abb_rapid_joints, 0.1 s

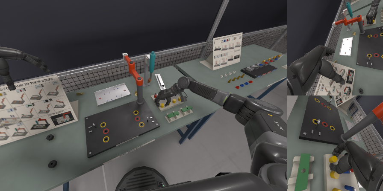R joints 59 48 -72 81 100 -56 -55, 492 -209 39, 0 0 -100, 26 97 0, 32, tips 15 23 124, 24 71 126, 6 70 125, -10 40 66, -21 39 59. L joints 83 70 -50 97 97 -86 -8, 451 362 371, 0 0 -100, -82 57 0, 96, tips 15 12 123, 21 -106 124, 4 -106 125, -13 -107 122, -28 -104 102. Torso joints 372. Base. Head -9 47. Camera 72 -12 614, 67 -11 -73, -15 -99 0
T_ROB_R: MoveAbsJ [58.7,47.9,-71.6,81.1,100.5,-56.5,-55.2], vmax, fine, tool0;
T_ROB_R: g_MoveTo 32.2;
T_ROB_R: Set_thumb [15.0,23.2,124.0];
T_ROB_R: Set_index [23.8,70.7,125.6];
T_ROB_R: Set_middle [6.5,70.2,124.9];
T_ROB_R: Set_ring [-9.9,40.0,65.8];
T_ROB_R: Set_little [-21.5,39.4,59.5];
T_ROB_L: MoveAbsJ [82.6,70.2,-49.6,96.7,96.7,-86.4,-7.6], vmax, fine, tool0;
T_ROB_L: g_MoveTo 96.0;
T_ROB_L: Set_thumb [15.1,12.0,123.1];
T_ROB_L: Set_index [21.1,-105.7,124.2];
T_ROB_L: Set_middle [4.0,-106.2,125.3];
T_ROB_L: Set_ring [-12.5,-106.9,121.5];
T_ROB_L: Set_little [-28.1,-104.4,102.2];
Set_torso [372.3];
Set_base [0.0,0.0,0.0];
Set_head [-8.9,46.9];

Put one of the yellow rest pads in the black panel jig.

T_ROB_R: MoveAbsJ [58.2,47.6,-71.6,80.6,100.3,-56.1,-55.6], vmax, fine, tool0;
T_ROB_R: g_MoveTo 32.0;
T_ROB_R: Set_thumb [15.2,23.0,124.0];
T_ROB_R: Set_index [23.8,70.2,124.8];
T_ROB_R: Set_middle [6.4,70.6,124.9];
T_ROB_R: Set_ring [-9.8,40.3,66.3];
T_ROB_R: Set_little [-21.3,39.5,59.5];
